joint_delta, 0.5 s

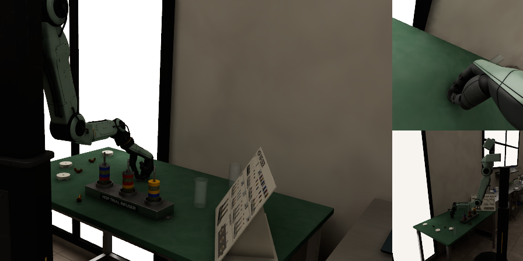R joints 1 10 74 -31 -61 58, 621 -94 22, 0 -1 -100, 64 -77 1, 4, tips 19 41 148, 31 63 150, 7 65 150, -14 48 74. Torso joints 821. Base. Camera -1039 -815 660, 94 27 -23, 29 -96 5

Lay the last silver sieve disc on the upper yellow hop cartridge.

R500490582518438459496t501510497i498494498m500495498r500501495
